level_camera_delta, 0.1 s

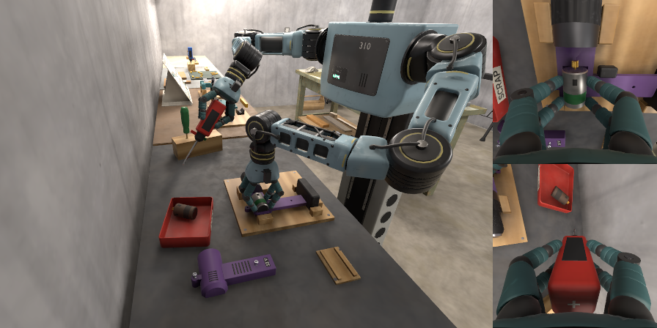R -107 268 739, -51 76 -39, -80 -59 -11, 33, tips 19 -25 130, 19 24 130, -19 24 130, -19 -27 130. L 44 440 565, 0 100 0, 97 0 26, 29, tips 19 22 130, 19 -23 130, -19 -23 131, -19 23 131. Base. Camera 489, 1 49 87, 100 -1 0

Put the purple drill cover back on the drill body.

R500499500500500500486t499526489i500461479m500461479r500540480 L500500500500500500505t500503500i500496500m500496500r500504500 B500500500
